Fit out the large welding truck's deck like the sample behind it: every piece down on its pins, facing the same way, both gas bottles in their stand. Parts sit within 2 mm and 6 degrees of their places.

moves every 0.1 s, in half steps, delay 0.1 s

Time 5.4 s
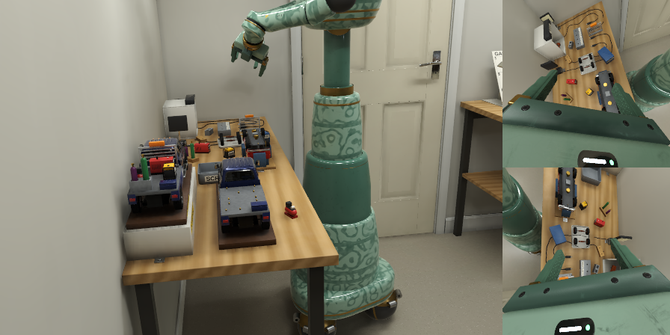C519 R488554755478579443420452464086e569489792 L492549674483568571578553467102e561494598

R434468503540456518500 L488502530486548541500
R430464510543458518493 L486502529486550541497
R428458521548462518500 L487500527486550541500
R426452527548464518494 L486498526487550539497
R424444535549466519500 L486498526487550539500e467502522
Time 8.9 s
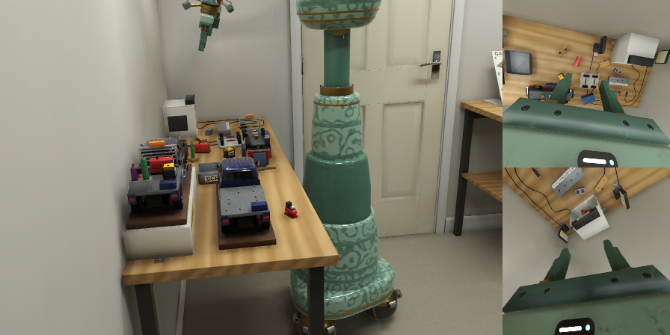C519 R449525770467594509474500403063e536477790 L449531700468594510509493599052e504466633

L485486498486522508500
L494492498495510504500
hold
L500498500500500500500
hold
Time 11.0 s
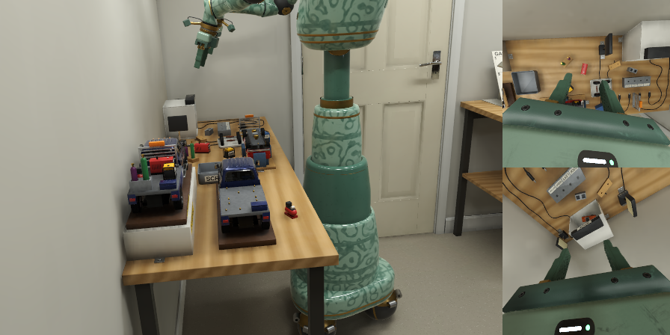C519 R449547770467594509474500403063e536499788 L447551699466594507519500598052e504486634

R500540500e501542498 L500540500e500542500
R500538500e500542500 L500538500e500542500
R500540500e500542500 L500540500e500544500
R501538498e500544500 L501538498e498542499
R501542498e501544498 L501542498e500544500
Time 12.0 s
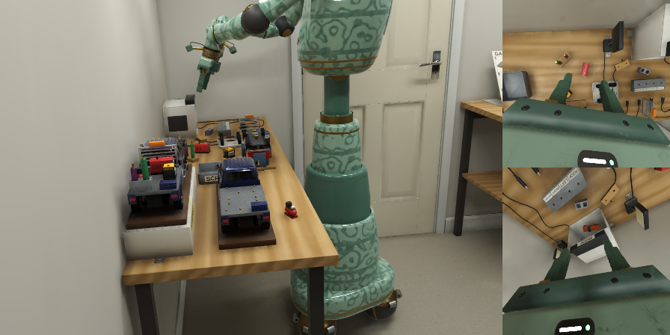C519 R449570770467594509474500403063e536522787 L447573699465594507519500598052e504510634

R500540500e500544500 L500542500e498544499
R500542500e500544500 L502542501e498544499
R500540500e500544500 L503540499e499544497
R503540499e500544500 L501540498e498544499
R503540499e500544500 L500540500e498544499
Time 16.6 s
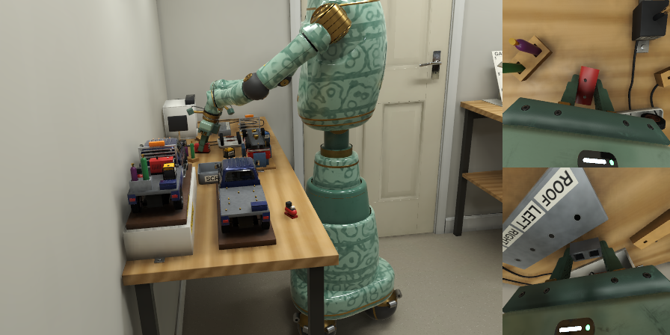C519 R443634773467594510471500404049e531574783 L442632703465594507519500598028e501561641

R500500500
hold
hold
R500496500 L503496499
R500490500 L503492499
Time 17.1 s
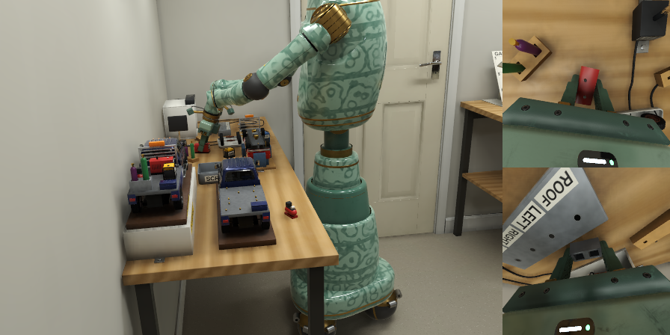C519 R443634773467594510471500404049e531574783 L442632702465594507519500598028e501562641

R502480501 L501480498
R504468498 L503468495
R505452484500498500500 L514458485500498500500
R508440469500492500500 L527454472500496500500
R514434445500476500500 L542450456500490500500
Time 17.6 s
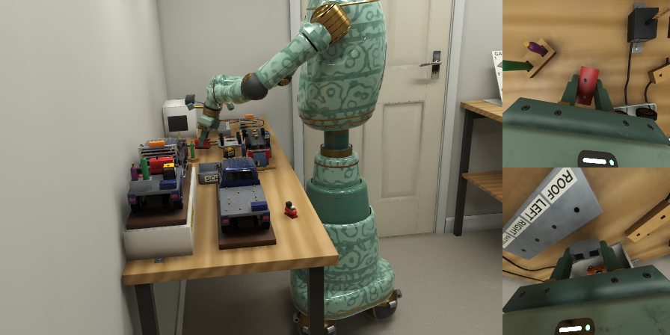C519 R444626771467594509473500404049e532574784 L444624700465593507518500598028e500561633

R521436426500460500500 L554446444498482499500
R522442417500448500500 L559442436498476499500
R523450415500440500500 L564442432498474499500
R523454415501438498500 L565446430498472499500
R524456413501436498500 L563448431498472499500
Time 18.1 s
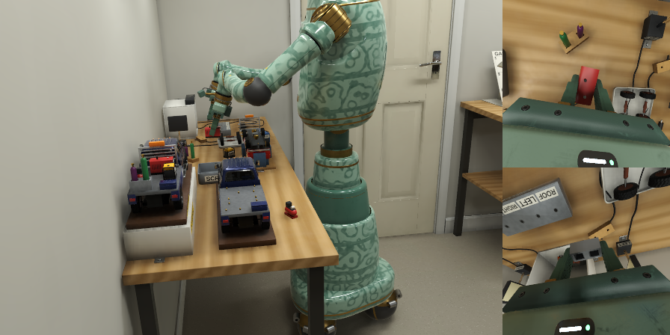C519 R449610751466594495515500401049e531573784 L459609685464593500500500600028e503562614

R523458411500436500500 L562450432498474499500
R523460411498436499500 L561452434498474499500
R525460412498438499500 L559454436499474497500
R527462413500438500500 L558456438499474497500
R528462411500436500500 L558454438498478499500
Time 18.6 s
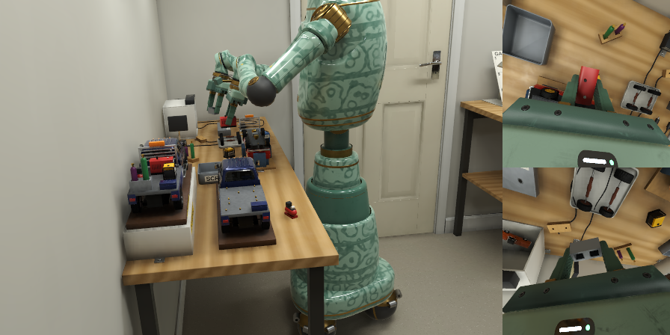C519 R455599728474594477567501426049e524570780 L475596667465593492476499597028e505557599

R527462413500440500500 L556458441498484499500
R526462414500450500500 L543468454498490499500
R525464419498462499500 L528480470
R518472438498478499500e477490462 L514490485
R511482460500492500500
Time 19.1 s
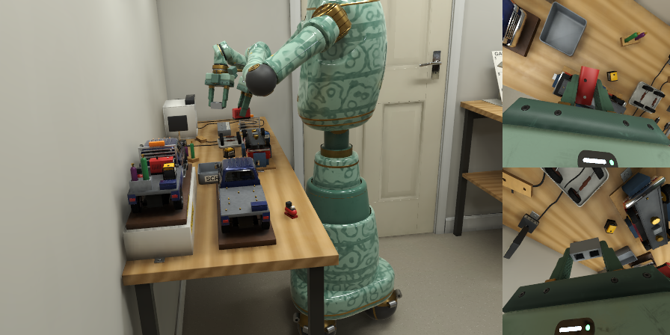C519 R462590705487594468593501464049e514566770 L486588655466593488466500594028e505548590

hold
R502496497500500500500
hold
hold
hold
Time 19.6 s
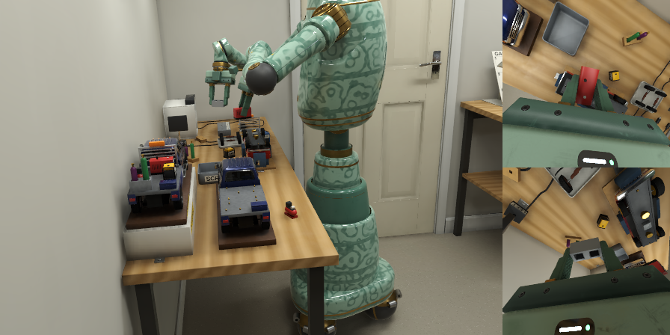C519 R463588701488594468594500466049e514565769 L486588655466593488466500594028e505548590

B501503502
B501509505
B501516508
B501523512
B502529515
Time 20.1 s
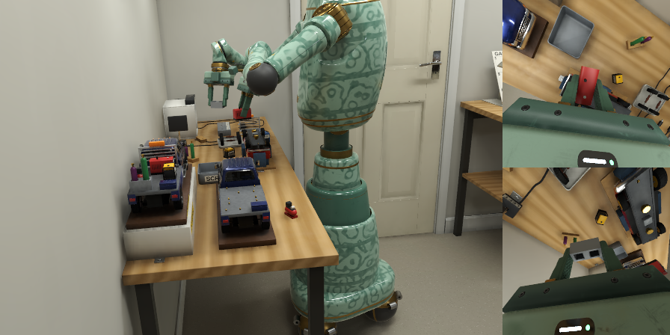C519 R462588693489594467595500468049e511565761 L486588647466593487464500593028e506548582

B502534518
B502539521
R501500498 B502545524
B502549526
B503553528
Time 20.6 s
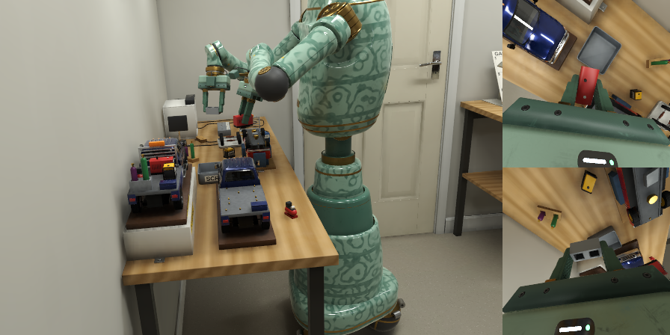C519 R460588661491594467597500476049e503565733 L488588617468593484457500590028e513548554

B503556530
B503558531
B502560532
L503498499 B502561532
B503561533
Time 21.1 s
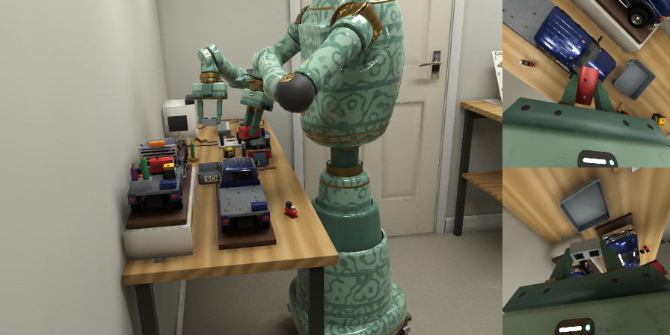C519 R462588616495594466599500487049e496565693 L494588576470593481446500584028e527548516

B503560533
B502559532
B502558530
B503555529
B503551527
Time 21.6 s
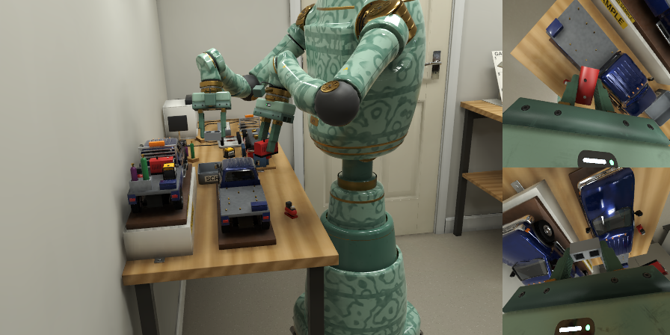C519 R469588571499594466600501499049e494565652 L506588535472593477437500578028e546548480

B502547525
B502542522
B502537520
B502532517
B501526514
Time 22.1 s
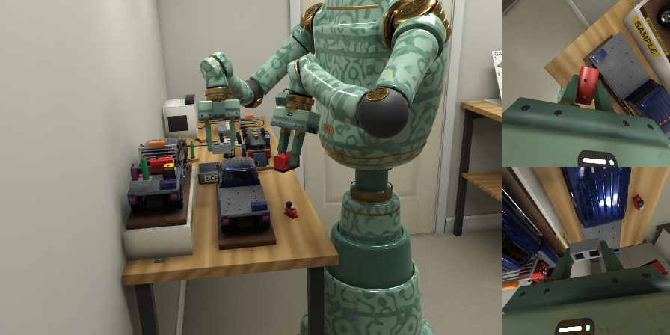C519 R477588541502594466600500507049e495565623 L517588508474593475431500572028e561548456

B501519510
B501513507
hold
hold
hold
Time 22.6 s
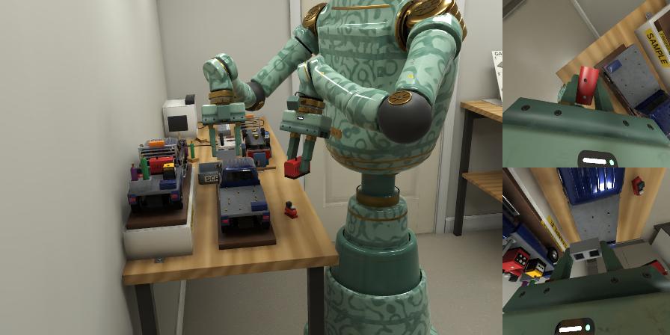C519 R479588533503594466600500509049e496565616 L520588501475593475429500571028e565548450

hold
hold
hold
hold
hold
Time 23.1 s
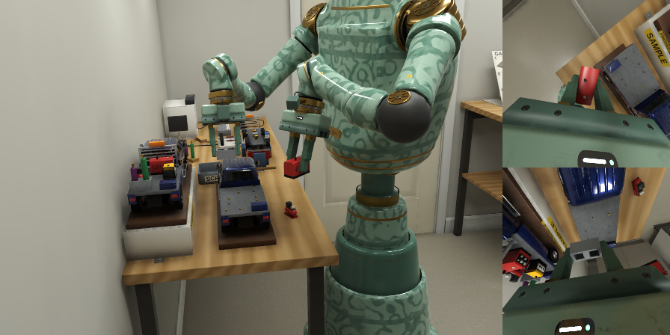C519 R479588533503594466600500509049e496565616 L520588501475593475429500571028e565548450

R503502488
R505504470
R506510445
R510514424
R512520410
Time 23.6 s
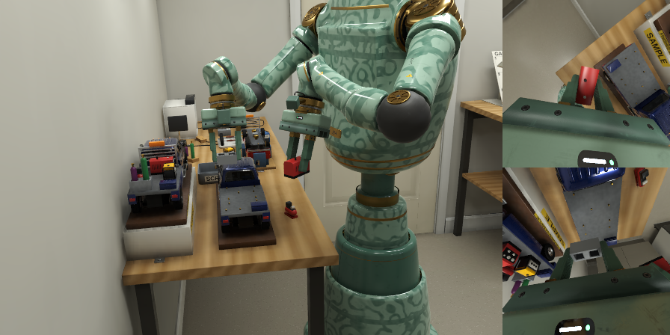C519 R481591523503594466600500509049e498564606 L520588501475593474429500571028e565548450

R512526406
R510530417
R508530434
R507530459
R503528481
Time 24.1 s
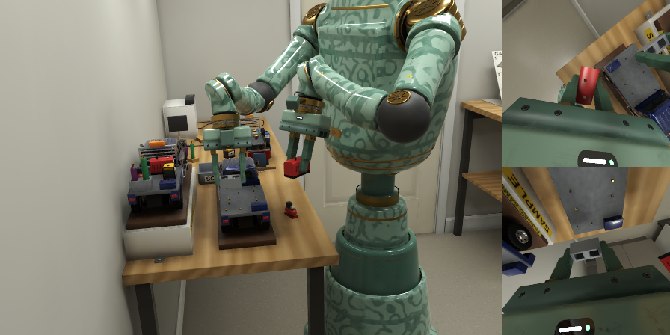C519 R483599503503594466600500509049e503561589 L520588501475593475429500571028e565548450

R502518494
R501510498
hold
hold
hold
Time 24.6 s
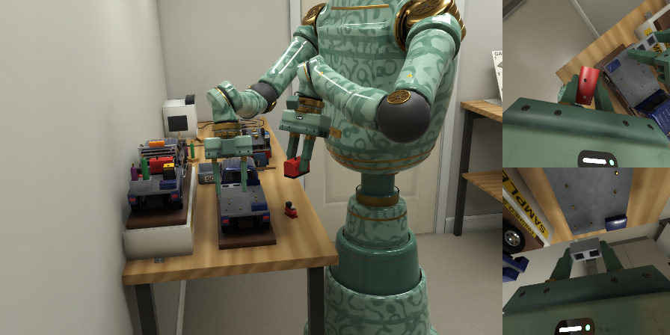C519 R483601502503594466600500509049e504562589 L520588501475593475429500571028e565548450

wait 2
R500508504
R500518507501500498500
R501528513503500499500
R502534515503500499500
R500534514
R501528510
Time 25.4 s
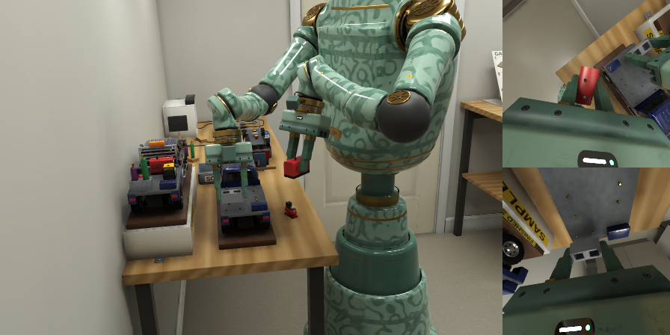C519 R483608505503594467600499509049e505565591 L520588501475593475429500571028e565548450

R500520504502502501500
R501514503
R502510501500500500500
R502512501
hold
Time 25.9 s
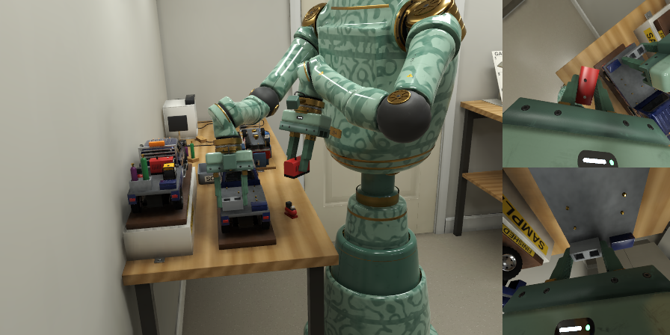C519 R483612506503594467600500509049e506565592 L520588501474593475429500571028e565548450

hold
R500500500
R500492500
R501492498
R501500498
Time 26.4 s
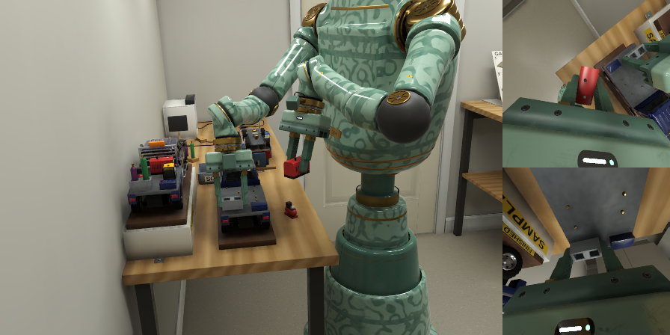C519 R483611506503595468600500509049e505565591 L520588501475593475429500571028e565548450

R501508498
R502510501
R502508501
R500506500
hold
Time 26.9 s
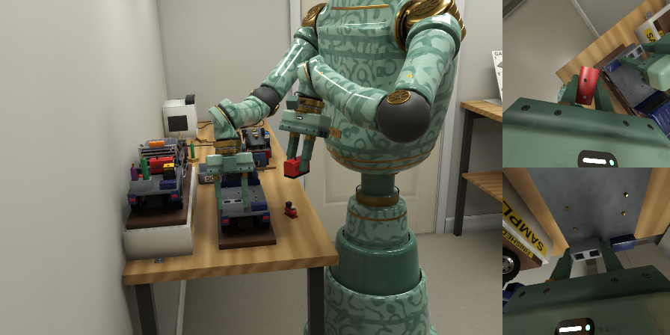C519 R483613505503595468600500509049e506565591 L520588501475593475429500571028e565548450

hold
hold
R502500501501500498510
R502498501501500498508
R500494500
hold
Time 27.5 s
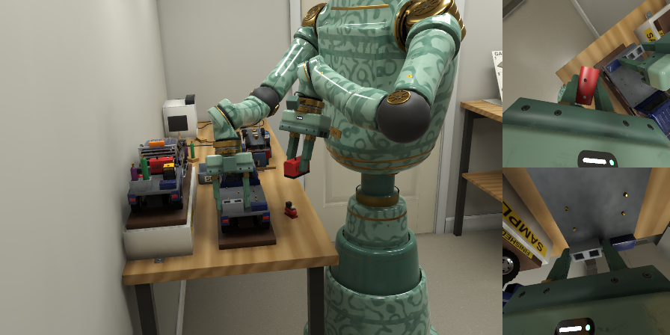C519 R483613505504595468600499509057e506565591 L520588501475593475429500571028e565548450

R502494501
R501490503
R498480506
R500466512 L499500502
R498442522 L491500514500502500500
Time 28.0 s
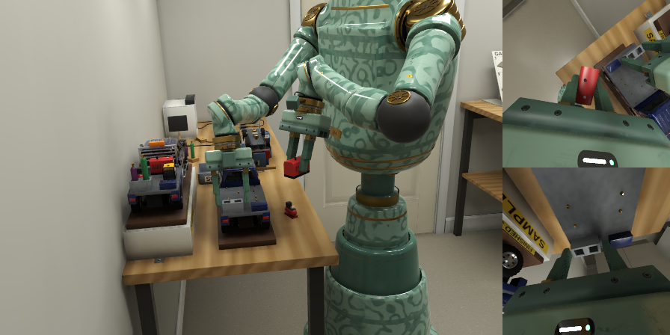C519 R483608507504595468600499509057e505565592 L520588501475593475429500571028e565548450

R496422536500498500500 L481502526500506500500
R495426561502496501500 L468504539500518500500
R493442586504494500497e473502561 L459506550500530500500
R490464605509488501500e475502574 L456508555500536500500
R489482614512484500500e472496582 L457508553502538501500
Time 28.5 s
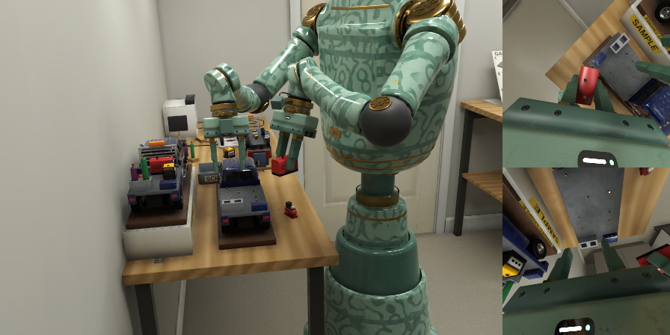C519 R481592525504595470599500513054e498564606 L511589512471594480444501583028e558553459

R489496618516480501500e474490586 L457510553502538501500
R489504618519476503497e477486585 L460510553502540501500
R489508618519474503500e484486585 L460512553502540501500
R486512619519474503500e490486586 L460514553501538503500
R482514619520474506500e496486585 L461518551499534502500
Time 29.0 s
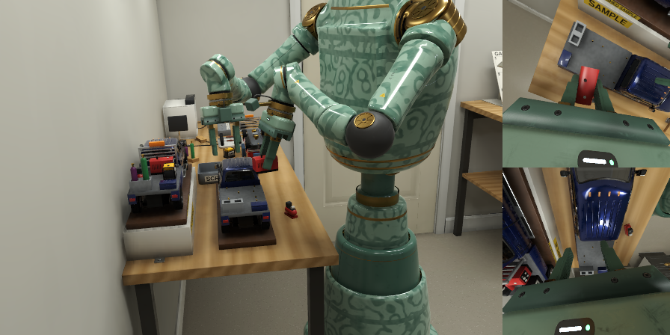C519 R478592556505599486594500534051e493562629 L500593526466594492477500597028e554561470

R480516618519474507495e503486582 L463524548500530500500
R476514617517474506500e511488580 L472528537502518501500
R469514616519474507500e516488576 L483526523
R466514613518474509500e521492572 L494520510
R463514611517474511496e528494568 L498512503500502500500
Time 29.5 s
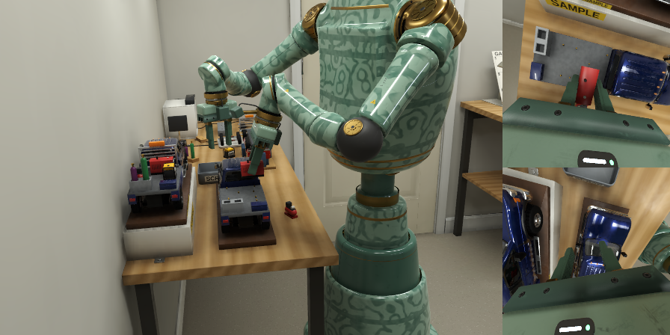C519 R470596587499600502583500555046e497559650 L493599534465594497490500600028e552566477

R458514611517474511500e533498564
R457514610516474512500e538500560
R453514608514474511500e541504554
R450512606513474513496e542504550
R448514604514476516500e542502546
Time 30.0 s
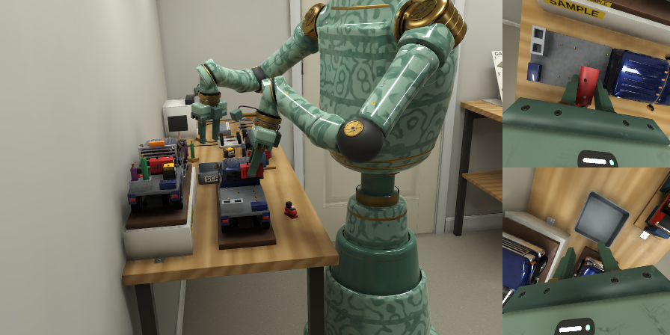C519 R458600616487598513567500574038e507559666 L493600534465594497491500600028e552566477

R446514601514476516500e539496543
R443512601510478514500e534488540
R441512600509482513497e528484539
R444512597506486509500e522482533
R450512587503490507500e514484523
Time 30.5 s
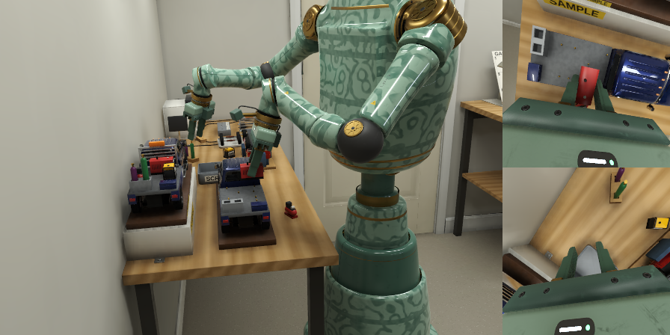C519 R443603642473595517553499585035e515556676 L493600534465594497491500600028e552566477

R463508566e509488515
R478504543501498503500
R490502520
R497500505
R500500500
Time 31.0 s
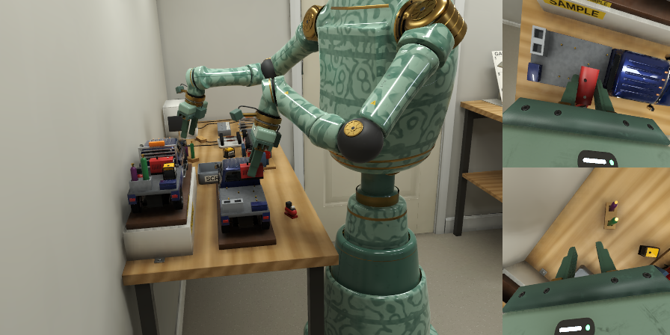C519 R437605652471594517551500586035e516554679 L493600534465594497491500600028e552566477

hold
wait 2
L496506500
L490514501
L483524501
L481530500502500501500
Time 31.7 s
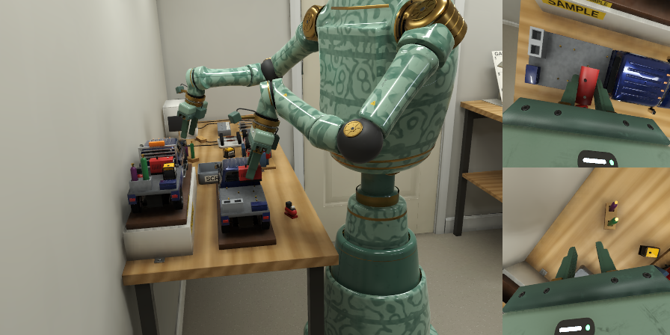C519 R437605652471594517551500586035e516554679 L491603534465594497491500600028e552566478

L486528500
L493522500
L497518501
L499514502
L500510500
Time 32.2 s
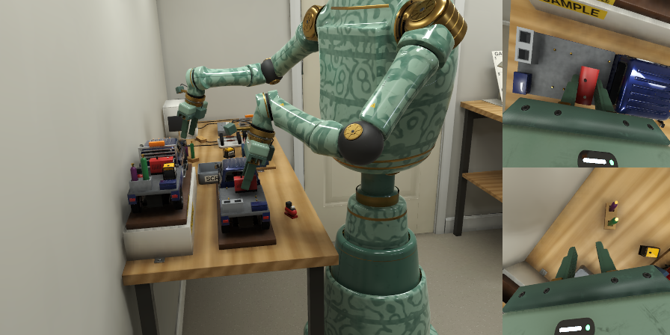C519 R437605652471594517551500586035e516554678 L488609534465594497491499600029e553568479

L500508500
hold
hold
R498502511 L500498500500500500510
R498504525 L500494500500500500509
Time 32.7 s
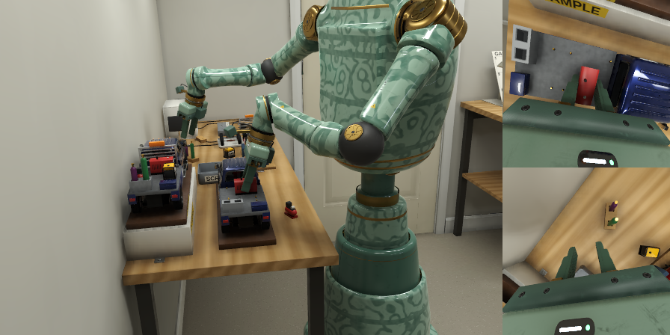C519 R437605653471594517551500586035e516554679 L488610534465594497491500600039e553568480

R496508547 L500492500
R493512567
R492518580502502501500 L503494499
R491524582 L503490499
R489528569 L504482500
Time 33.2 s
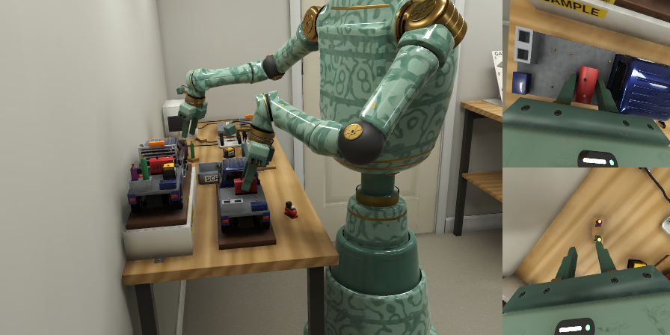C519 R435610671471594518551499586035e519551683 L489608534465594497491500600037e553567479

R490528550 L510472499
R492526531 L522458499
R495522516 L533452500500504500500e503494488
R497514505 L549468500500520500500e518500476
R497506501 L562492499499538497500e532504464
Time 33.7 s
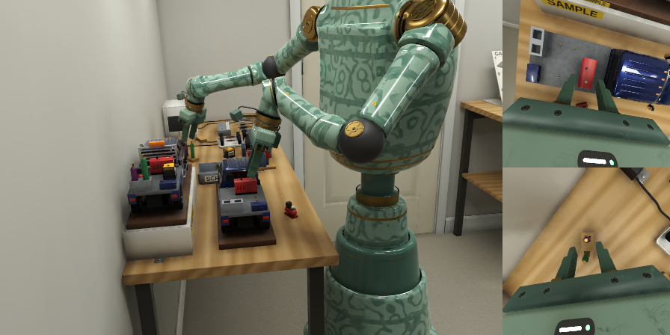C519 R433616679471594518551500586035e519553682 L496599534464593500497500600037e554566475

L565508498500550496500
R500498500 L560516498500558496500
L555520499499558497500
L554524501499556497503
L551526502499556497500
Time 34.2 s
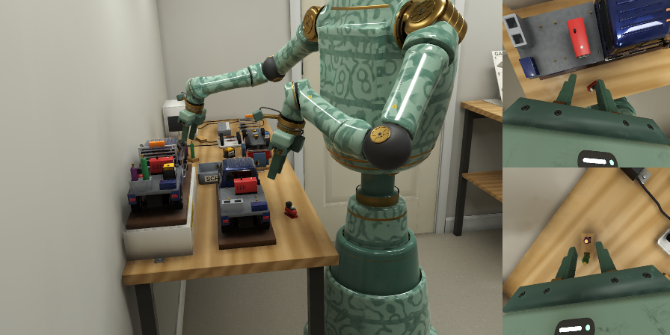C519 R432616679471594518551499586035e519553682 L511603534470594515546500589040e565566465

L547530501499556497500
L540536504499554497500e532506487
L533540507499552497500
L525546509498544499500
L517550511498534499500
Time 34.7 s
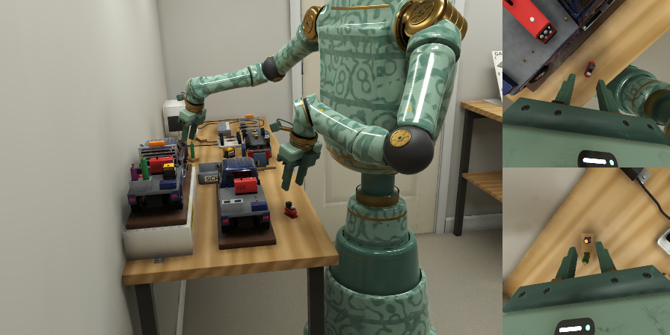C519 R432616679471594518551499586035e519553682 L521613536482595526582500558040e573568462

L507544511500520500500
L501534510
L498522506500502500500
L499510502
L500502500
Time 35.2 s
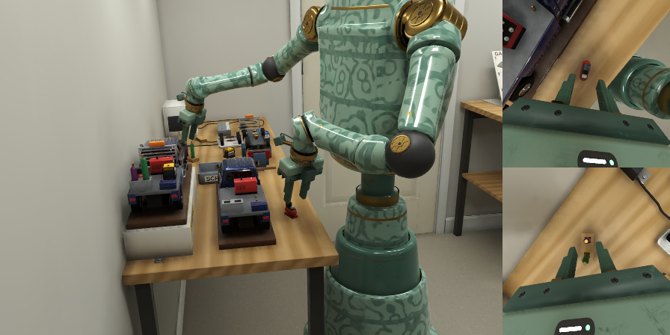C519 R432616679471594518551499586035e519553682 L521622538485595527587500549040e573570464

L500500500
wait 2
R497512501499500502495 L496510502500500500494
R493526503499500502490 L491522506500502500490
R490540505 L491536511
R486546508 L491544514500502500497
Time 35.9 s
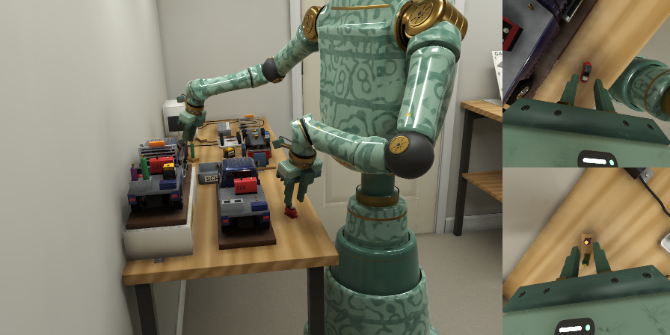C519 R431620679470594518551500586025e518555679 L520625539485595527587500549030e573572466

R489542507 L493538512
R491530506500500500496 L496526510e505514518
R495518504 L498516503
R499508502 L499508502
hold
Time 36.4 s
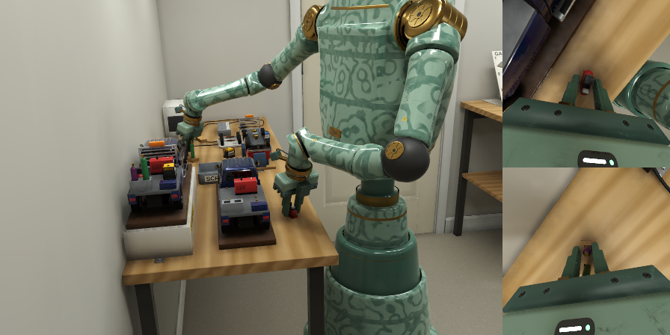C519 R429629681471594517551500586021e515559674 L519633541485595527588500548027e573575470

R500500500
R500498500500500500488 L502500501500500500486
hold
hold
R500500500
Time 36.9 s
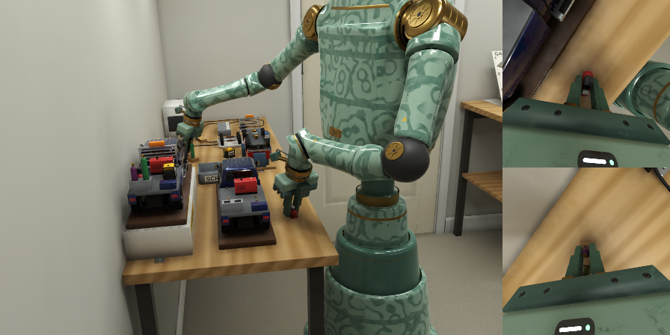C519 R429629681471594517551500586013e515559674 L519633541485595527588500548017e573575470

R500500500499500502496 L500500500500500500495
hold
hold
hold
R500494500 L501496498
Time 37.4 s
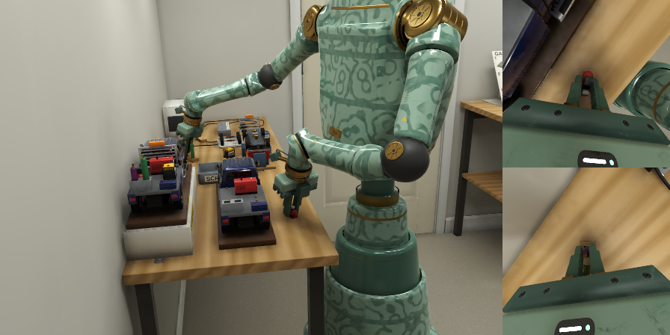C519 R429629681470594517551501586012e515559675 L519633541485595527588500548017e573575470

R500490500 L501492498
R501478498 L501480498
R501462498e507492511 L502468494500498500500
R502440501 L504462472500488500500
R503422499 L505464447500476500500
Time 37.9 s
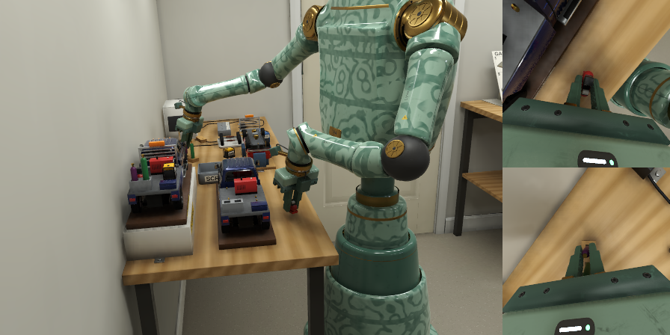C519 R429621681470594517551501586012e516556678 L519627538484595526586500551017e574572467

R502402494501496498500 L505470437500458500500
R505396484501494498500 L505476439500444500500
R512408463500490500500 L504482441500438500500
R520426439498486499500 L505484444500436500500e540500485
R526454414499482497500 L505486444498436499500
